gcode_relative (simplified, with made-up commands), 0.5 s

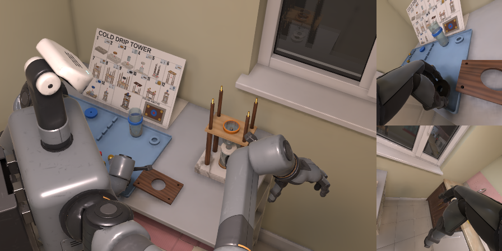R 542 -224 1338, 0 0 -100, 100 0 0, 96, tips 17 -13 122, 29 106 123, 6 107 125, -18 107 121. L 279 347 833, 0 0 -100, -10 -99 0, 43, tips 16 -16 124, 26 -76 124, 6 -76 124, -13 -40 60. Base. Camera -14 -780 2315, 30 62 -72, 91 -40 3

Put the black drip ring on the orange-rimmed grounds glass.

T2 G91 G1 X60.4 Y-29.3 Z74.4 A0.0 B-0.2 C-11.2 S28.9
T2 M100 (ring) -0.2 -1.8 -3.2
